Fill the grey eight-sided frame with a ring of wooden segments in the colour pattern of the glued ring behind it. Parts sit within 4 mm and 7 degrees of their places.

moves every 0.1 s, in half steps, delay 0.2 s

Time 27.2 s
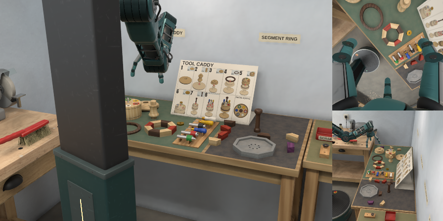C520 R482610672500599516600500500148t500416653i573542653m427542653e489579602

hold
R501502502493502500500t500506500i495497500m505497500
R501508504484506502500t500512500i490494500m510494500
R504524512481518502500t500511500i490494500m510494500
R510546520481532502500t500509500i491495500m509495500
R513556520491538502500t500506500i491495500m509495500
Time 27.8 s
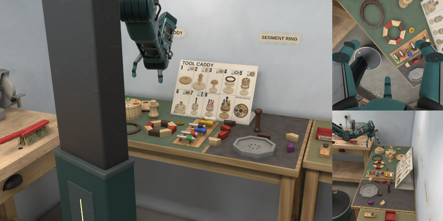C520 R482611672500600509600501496134t500425653i565538653m435538653e489576604

R512554519511538502500t500505500i491495500m509495500
R508542511533530500500t500505500i491495500m509495500
R507524502549518498500t500507500i491495500m509495500
R503512498559508498500t500508500i490494500m510494500
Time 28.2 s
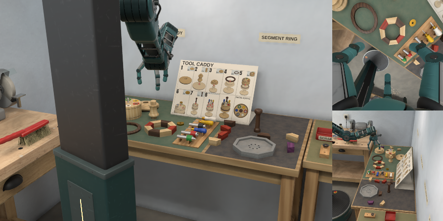C520 R484623677500600509595502470112t500433653i554531653m446531653e490577604

R501510494564504499500t500508500i490494500m510494500
R499510496559504498500t500508500i490494500m510494500
R500508497550504500500t500508500i490494500m510494500
R503506500539502498500t500508500i491495500m509495500
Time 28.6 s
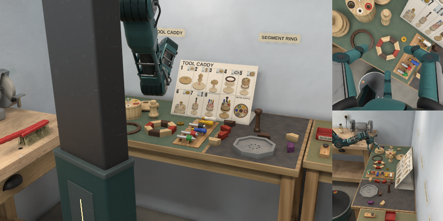C520 R485625677502589545593514467091t500442653i544526653m456526653e487595584

R503504500526500498500t500509500i495497500m505497500
R500502500514500499500t500512500i497498500m503498500
Rt500501499i497498499m503498499
Rt500508498i487493496m513493496
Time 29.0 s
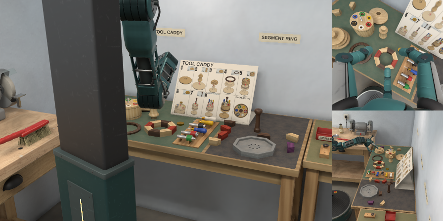C520 R486626678504572569593523471068t500452653i534520653m466520653e485602570

Rt500504500i499500500m501500500
hold
Rt500502501 B502500503
B507500512
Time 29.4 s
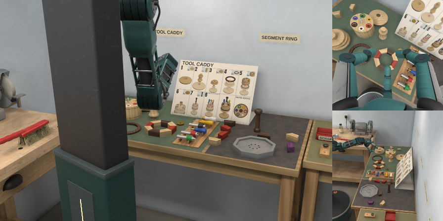C520 R485626678504571571593524471052t500461652i528516652m472516652e485602569

B514500525
R501502504 B521501537
R501504504 B527501548
R499504506 B532502556
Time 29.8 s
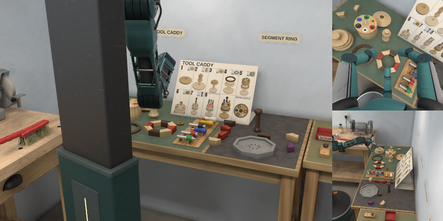C520 R482626680502570571594524474057t500463653i532518653m468518653e485602572

B537502564
B540503569
B543503573
B544503576
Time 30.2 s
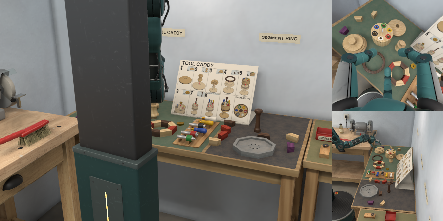C520 R461626694488571570597524493057t500463653i532518653m468518653e485602585

B544503576
B543503575
R498500498 B541503571
B538503565
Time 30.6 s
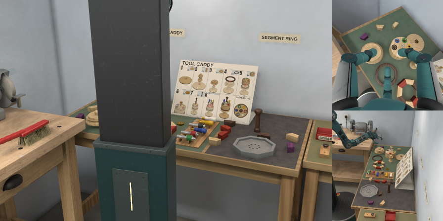C520 R433626704472571565596524515057t500463653i532518653m468518653e482602604

B533502557
B528502548
R502498498 B523501539
B516501527
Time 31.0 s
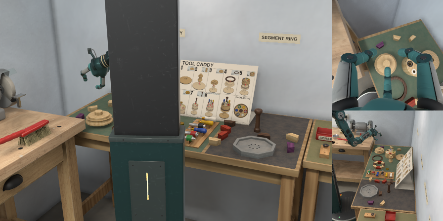C520 R408626707460571558591524533057t500463653i532518653m468518653e475602619

R502498498 B509501515
R504498498 B505501506
B510501502
B522501503
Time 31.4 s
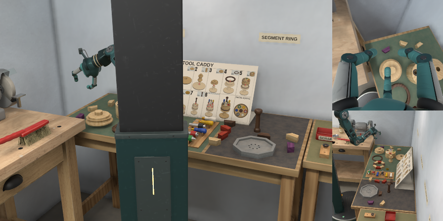C520 R399626708456571555589524540057t500463653i532518653m468518653e471602626

B536501504
B547501503
B556501504
R499504508 B560501505
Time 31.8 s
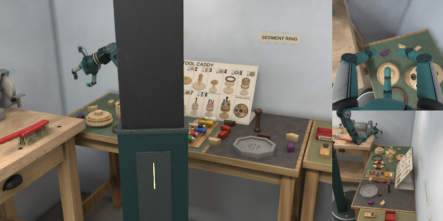C520 R397625716455570555588523542057t500463653i532518653m468518653e471602634

B562500506
B560500505
B555500506
B546500506
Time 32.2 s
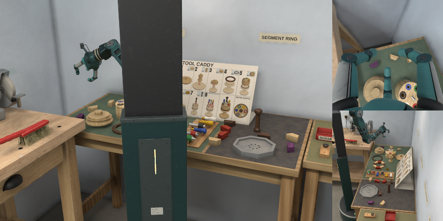C520 R394626742454571554587524543057t500463653i532518653m468518653e469602659

B536500504
B524500502
B510500501
hold
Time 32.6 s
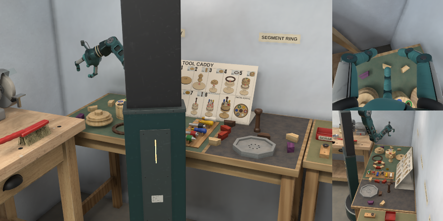C520 R391627760453571553586524545057t500463653i532518653m468518653e467602680

hold
hold
hold
hold
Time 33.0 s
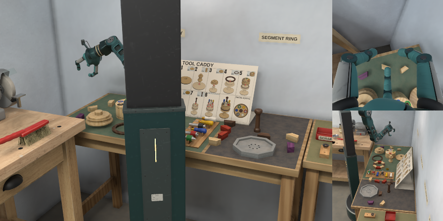C520 R391626760453571553586524545057t500463653i532518653m468518653e467602683

hold
hold
hold
hold
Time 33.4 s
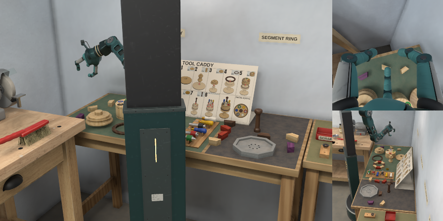C520 R391626761453571553586524545057t500463653i532518653m468518653e467602682

hold
R500508502e500508500
R500522502e500520500
R500536500e500534500
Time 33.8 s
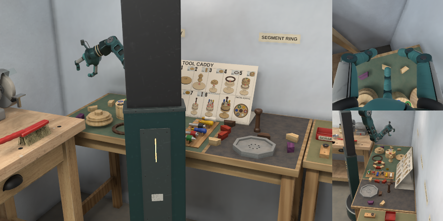C520 R391626760453571553586524545057t500463653i532518653m468518653e467602682

R500546498e500542498
R500552498e500544498
R500548500e500542500
R500544500e500540500
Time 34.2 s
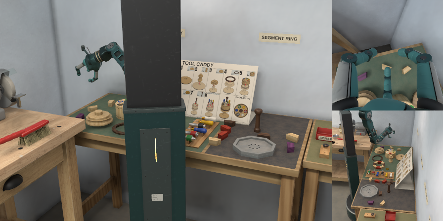C520 R391635760453571553586524545057t500463653i532518653m468518653e467609682

R500540500e500540500
R500540500e500540500
R500536500e500540502
R500538500e500540500
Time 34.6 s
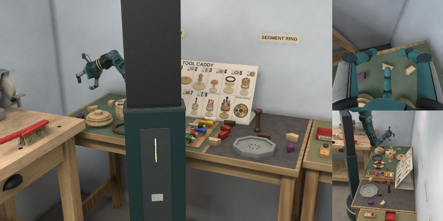C520 R391644760453571553586524545057t500463653i532518653m468518653e467618682

R502538500e500540500
R502530500e500540502
R500514500e498528502
hold
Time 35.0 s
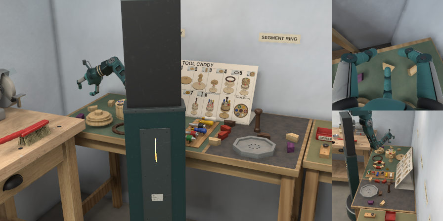C520 R391653760453571553586524545057t500463653i532518653m468518653e467627682

hold
hold
hold
R500502502493500493500
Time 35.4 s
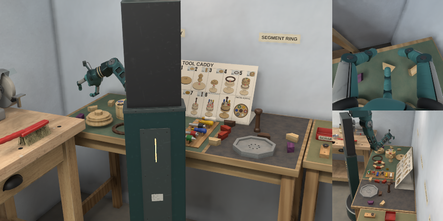C520 R391654760453571553586524545057t500463653i532518653m468518653e467630682

R500502502482502485500
R497500504471502476500
R497502504462502469500
R499502506456504466500
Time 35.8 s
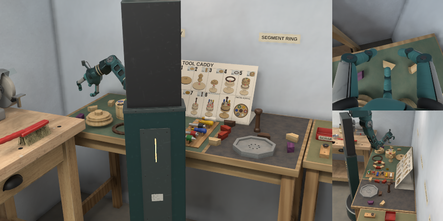C520 R391654760459578547588521542057t500463653i532518653m468518653e465629685

R499504506456506466500
R499504506458506466500
R499506504462508469500
R505516505471516476500
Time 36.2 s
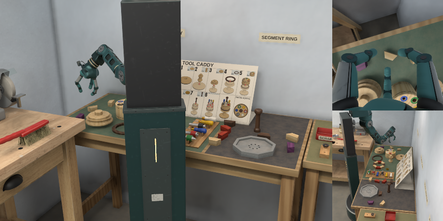C520 R391656761483597520593510534057t500463653i532518653m468518653e455618700

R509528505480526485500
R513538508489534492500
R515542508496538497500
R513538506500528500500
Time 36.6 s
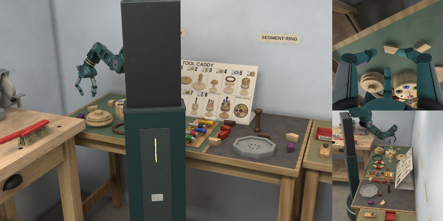C520 R393660761500600500598500519057t500463653i532518653m468518653e447607709

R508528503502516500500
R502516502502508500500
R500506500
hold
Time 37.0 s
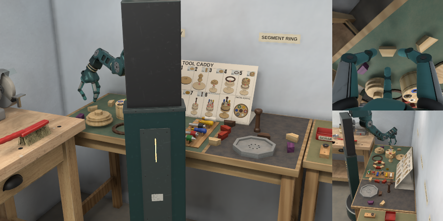C520 R395667762500600500600500501057t500463653i532518653m468518653e449610708

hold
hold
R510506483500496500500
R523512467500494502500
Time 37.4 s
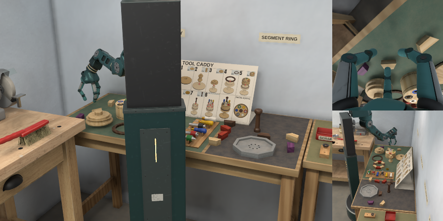C520 R395668762500600500600500500057t500463653i532518653m468518653e449610707

R525518463500492502500
R520520470500494500500
R513524478500496500500
R508524487t500501500i499499500m501499500
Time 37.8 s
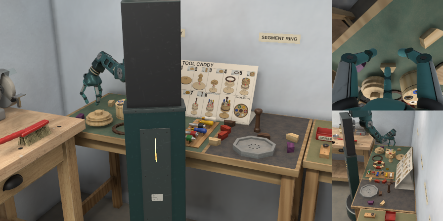C520 R399670756499600500600501505057t500463653i532518653m468518653e453616702

R505528495t500505499i495497499m505497499
R502528498t500503500i498499500m502499500
R500524500t500502499i497498499m503498499
R500518500t500504499i494497498m506497498
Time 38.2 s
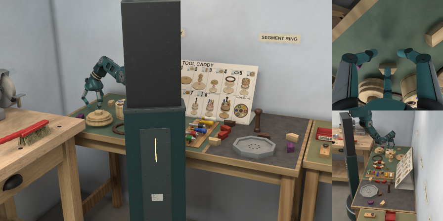C520 R401676754499600500600501506052t500466652i529517652m471517652e455619699

Rt500501500i498499500m502499500
Rt500504499i496498499m503498499
Rt500499501i503502501m496502502
Rt500503501i498499501m502499501
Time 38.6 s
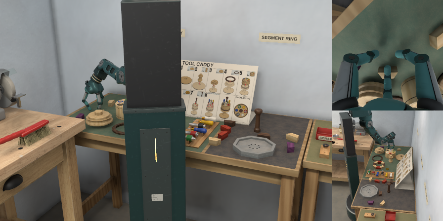C520 R401679754499600500600501506044t500468652i526515652m475515651e455619699

Rt500503501i498499501
Rt500505500m503498500
Rt500505500i496498500m504498500
Rt500505500i496498500m504498500
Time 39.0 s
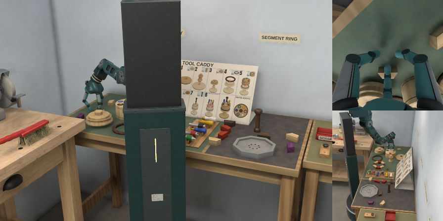C520 R401679754499600500600501506040t500472653i524514652m476514652e455619699

Rt500505500i496498500m504498500
Rt500505500i496498500m504498500
Rt500505500i496498500m504498500
Rt500505500i496498500m504498500
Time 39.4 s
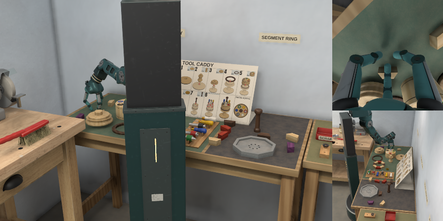C520 R401679754499600500600501506029t500478652i520512652m480511652e455619699

Rt500505500i496498500m504498500
Rt500505500i496497500m504498500
Rt500505500i496497500m504498500
Rt500505500i496497500m504498500
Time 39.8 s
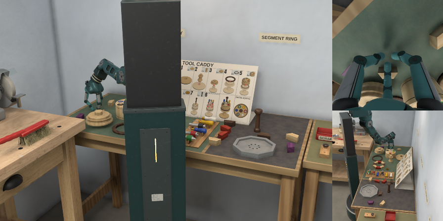C520 R401679754499600500600501506018t500484653i516509653m485509652e455619699

Rt500505500i495497500m504498500
Rt500505500i495497500m504498500
Rt500505500i495497500m504497500
Rt500504500i495497500m504497500
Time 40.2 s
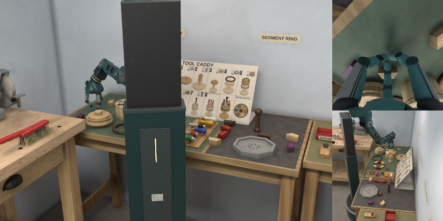C520 R401679754499600500600501506008t500490653i512507653m488507652e455619699

Rt500503500i495497500m505497500
Rt500502499i497499499m502499499
Rt500506497i493496496m506497497
hold
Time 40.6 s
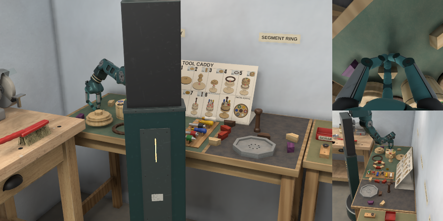C520 R401679754499600500600501506000t500493653i507504653m493504653e455619699

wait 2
Rt500497499i501501498m498501499
Rt500482500i515509500m485509500
Rt500472500i524514500m477514500
Rt500478499i522513500m478513500
Rt500486499
hold
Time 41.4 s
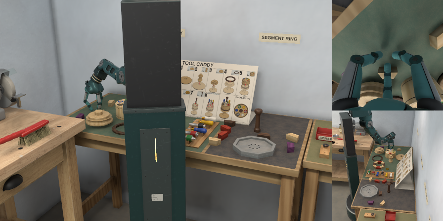C520 R401679754499600500600501506038t500472653i523513653m477513653e455619699

Rm498501500
R500498500
R500490500t500499500
R500478500
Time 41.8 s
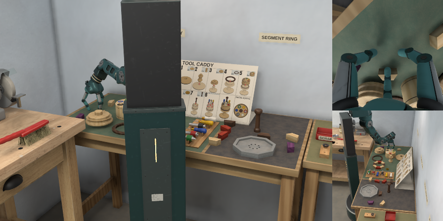C520 R401679754499600500600501506057t500463652i532518652m468519652e455619699

R500466500
R500458500
R500460500
R500468500
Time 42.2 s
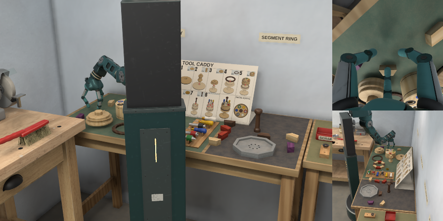C520 R401675754499600500600501506058t500463652i532518652m468519652e455619699

R500482500
hold
hold
hold
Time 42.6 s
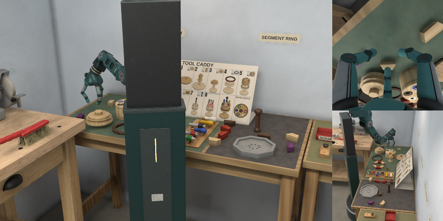C520 R401668754499600500600501506058t500463652i532518652m468519652e455618700

R502490498505498505500
R507482491511498508500
R520482470513498510500
R531486452513496510500
R535498448500496500500
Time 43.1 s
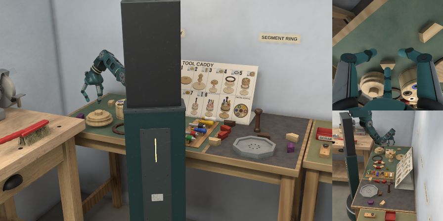C520 R401666753496600504600503507058t500463652i532518652m468519652e457621697

R528510459487498490500
R515518478486498488500
R505520491487498488500
R502512498
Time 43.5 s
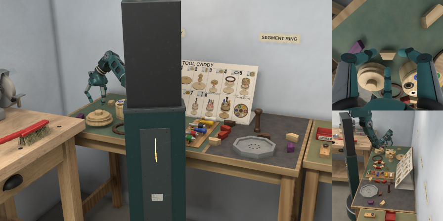C520 R408665743495600505600504509058t500463652i532518652m468519652e463627689

hold
R500500498
hold
hold
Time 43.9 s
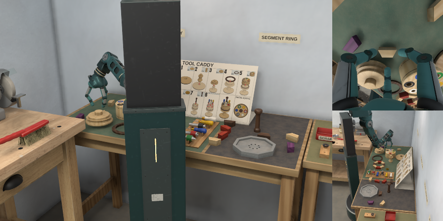C520 R409668742500600500600500510058t500463652i532518652m468519652e461626690

hold
hold
R500500502
hold
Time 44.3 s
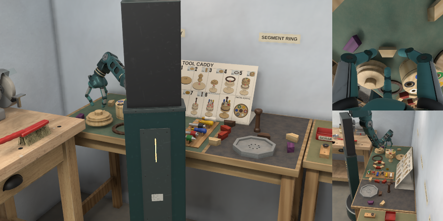C520 R409668742500600500600500510058t500463652i532518652m468519652e461626690

hold
hold
R500510500
R500522500500502500500
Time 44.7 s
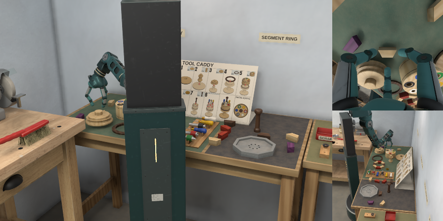C520 R409668742500600500600500510058t500463652i532518652m468519652e461626690

R500530498
R500532498t500503500i498499500m502499500
R500532500t500503499i496498499m504498499
R500528500t500502500i498499500m502499500
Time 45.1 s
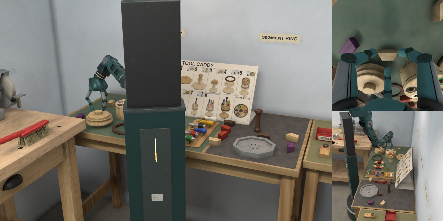C520 R409673742500600500600500509058t500463652i532518652m468519652e462626689

R500522500t500501500i499499500m501499500
R500518500t500504500i495497499m505497499
Rt500500501i499500500m501500500
Rt500503499i495497499m505497499
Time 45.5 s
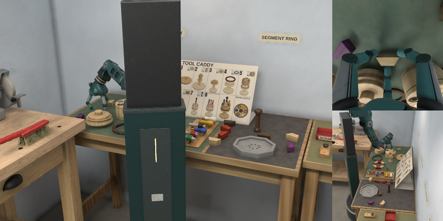C520 R409679742500600500600500509052t500465652i530517652m470517652e462627689

Rt500500501i501501501m499501501
Rt500505500i497498501m503498501
Ri497498501m503498501
Rt500505500m504498500
Rt500505500i495497500m505497500
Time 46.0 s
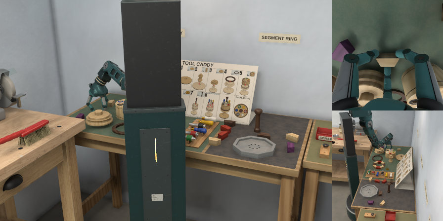C520 R409679742500600500600500509046t500469653i527515652m473515652e462627688

Rt500505500i499500500m501500500
Rt500502499i497498498m504498498
Rt500503498i494496497m508495496
hold
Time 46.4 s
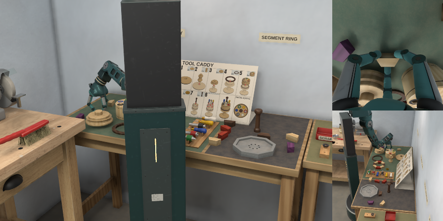C520 R409679742500600500600500509038t500474653i523513653m475514653e462627688

Rt500504499
Ri495497498m507496498
hold
hold
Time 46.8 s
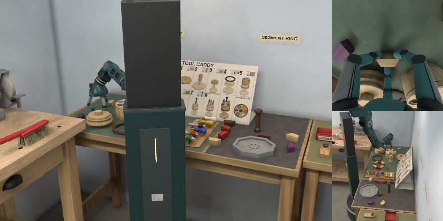C520 R409679742500600500600500509036t500475652i521512652m476514653e462627688

hold
hold
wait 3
R502472500
R504442501502500502500
